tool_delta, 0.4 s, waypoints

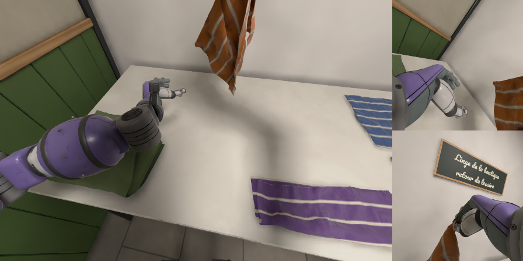R 118 -27 512, 1 73 69, 56 -57 60, 0, tips 15 45 122, 21 56 125, 4 55 124, -13 52 122. L -71 291 402, 61 32 72, 77 -4 -64, 55, tips 15 -12 124, 21 -82 126, 4 -82 126, -12 -82 122. Base. Head 0 52. Camera 1279, 0 79 62, 100 0 0

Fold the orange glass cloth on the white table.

R523490504491487517500t501509496i499491497m500498499r500500500 L494516489504501497498t500499500i500501500m500500500r500500500 B500500500 E500501
